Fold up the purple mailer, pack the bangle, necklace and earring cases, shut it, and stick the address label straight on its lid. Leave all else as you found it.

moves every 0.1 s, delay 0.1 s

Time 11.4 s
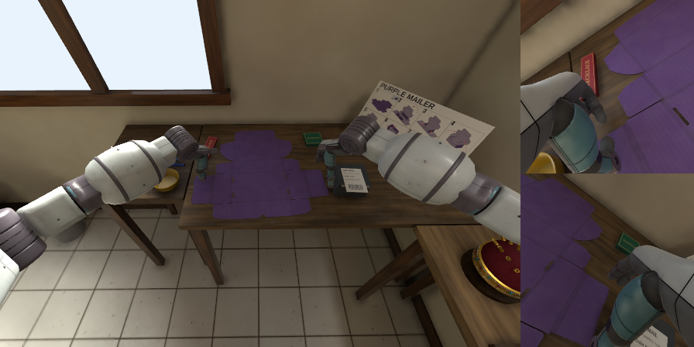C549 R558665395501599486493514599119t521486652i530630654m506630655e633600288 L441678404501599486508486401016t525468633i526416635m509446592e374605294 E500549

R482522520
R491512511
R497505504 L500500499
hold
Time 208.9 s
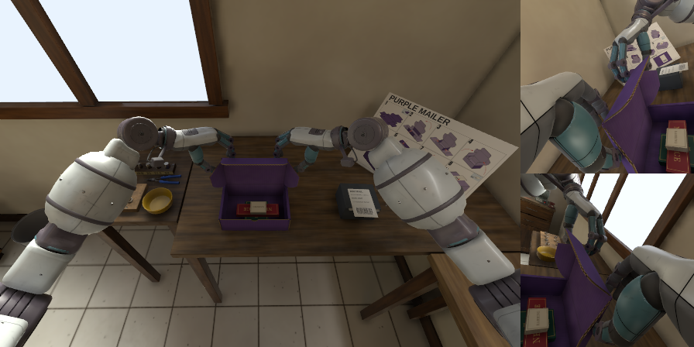C549 R521633375463592510425464555050t521523653i530593655m506593655e624626268 L468633376536593510425535444050t521478653i530407655m506407654e376630265 E500549

R495502489503511503500 L505502489503489496500t501499500
R494502490503509503500 L506502490504491496500
R493503491504507504500 L506503491504493496500
R494504490504504505500 L505503490505496496500t501498500
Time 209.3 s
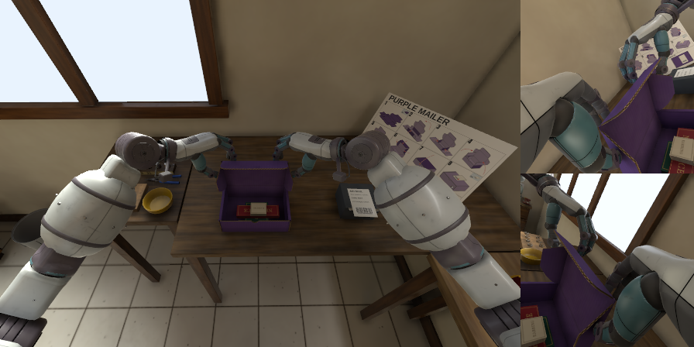C549 R519633372461590519435459564050t520522653i530593655m506593655e623631260 L470633373539590519435542436051t520478653i530407655m506407654e377634255 E500549

R496506487506501506500t501501501 L504505487506499495500
R498507484507497507500t502501501 L503507484507503493500t502498500
R500511479509492509500 L501511480509507490500
R502514478510489511500 L499514478510511488500e495504467
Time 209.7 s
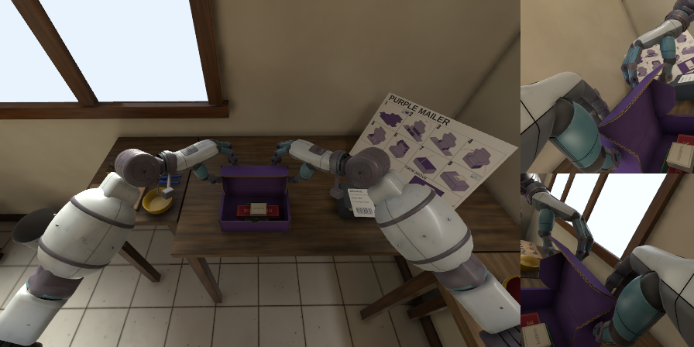C549 R518635367454585526439448560050t520522654i530593655m506593655e626633250 L472635367546585526439552440050t520477653i530407655m506407654e376637245 E500549

R503518479509486512500e501507470 L497518478509514488500t503499500e502507472
R503519481508484512500t503501500e482521473 L497519481508516488500t503499500
R502521483507481512500e472526482 L497521484507519489500t503499500
R501523485506478511500 L498522485506522490500
